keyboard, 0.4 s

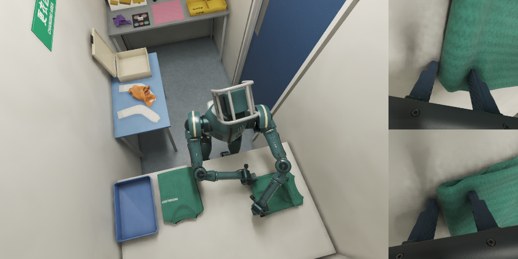R 376 1481 212, 39 92 -7, 90 -36 26, 44. L 431 1481 14, 39 92 -6, 89 -36 26, 44. Base. Camera 1505, -3 92 40, 100 3 0

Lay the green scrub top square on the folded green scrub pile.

R> f1 x5 L> a1 f1 x5
